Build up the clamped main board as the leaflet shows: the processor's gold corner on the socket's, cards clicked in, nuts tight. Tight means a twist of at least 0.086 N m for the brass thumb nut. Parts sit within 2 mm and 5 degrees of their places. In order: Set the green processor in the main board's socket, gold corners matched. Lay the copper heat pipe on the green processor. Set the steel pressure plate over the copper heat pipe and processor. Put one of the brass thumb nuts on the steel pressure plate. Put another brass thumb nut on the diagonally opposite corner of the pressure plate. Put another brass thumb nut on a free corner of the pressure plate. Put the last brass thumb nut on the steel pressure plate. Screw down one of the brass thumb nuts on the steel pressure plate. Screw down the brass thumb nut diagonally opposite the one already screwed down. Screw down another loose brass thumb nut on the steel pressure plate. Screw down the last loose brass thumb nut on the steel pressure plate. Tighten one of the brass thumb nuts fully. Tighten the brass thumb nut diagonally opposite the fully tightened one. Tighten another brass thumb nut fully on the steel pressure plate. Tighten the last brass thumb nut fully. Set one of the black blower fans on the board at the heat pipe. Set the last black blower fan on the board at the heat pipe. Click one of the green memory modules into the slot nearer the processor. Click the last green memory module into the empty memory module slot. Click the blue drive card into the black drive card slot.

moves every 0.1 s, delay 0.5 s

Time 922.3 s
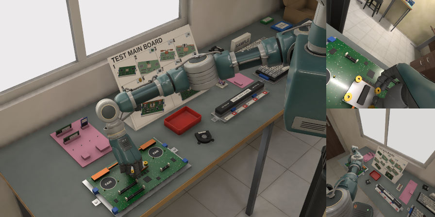C538 R469732467492599508565511425017t515531624i524563625m506563625r490540566l479539560e528664507

Ri499498499
R504500500
hold
hold
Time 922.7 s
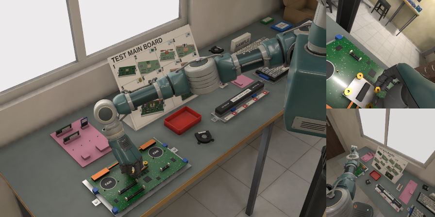C538 R469731467490599507573512433018t515531624i524565626m506563625r490540566l479539560e528661498

hold
Ri500500501
Rt500502500i500501501m500497500
R502500500501502500500t500505500i500501500m500495500
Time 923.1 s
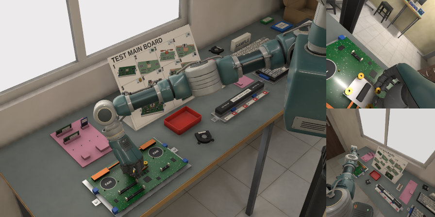C538 R469732467491599507575512435017t515531624i523563625m506563625r490540566l479539560e529662495

R502502499501506500500m500495500e501507509
R502502499500513500500t500505500m500500499
R503502501500518500500t500502499i500497500m500498499
R503501500500526500500t501508497i500493499m500495498r500500498l500500498e506516548
R503501497499537500500t502514495i499490498m500491497r500500497e507509556
R504502497499545500500t502518493i498490497m500491496l501500497
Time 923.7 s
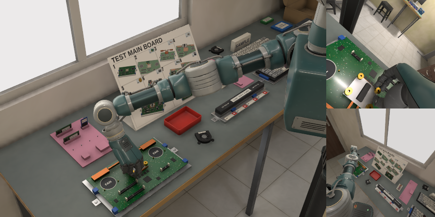C538 R469732467491599508574512434015t515533624i523564626m506562626r490540566l479539560e529662495

R503501498499549500500i498492497m500494497r500500497e515512551
R502501498499550500500t505519493m499493497r500500497l501501498
R502500498499549500500t508519493r500500497l501501498e513504535
R501500497499547500500r500500497l500500498
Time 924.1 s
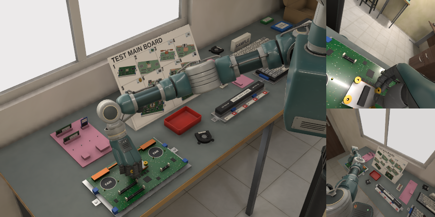C538 R469733466493599510555513417008t515537624i524562625m506558625r490540566l478539559e530669511

R500500497499546501500t511518493l500500498e509505516
R501500497500546501500r500501497l500500498
R501500497500546501500t512516494i498491497m500496498l500501498
R501500497500548500500
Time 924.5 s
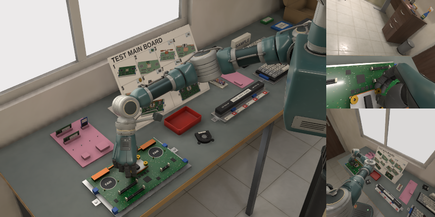C538 R470734466499599512491512401004t510538623i523559625m506556624r490540562l479540556e536673533

R501500496500545501500
R502500495500528501500t507513495m500497499r499501499l500501499
Ri499491497
R502499494
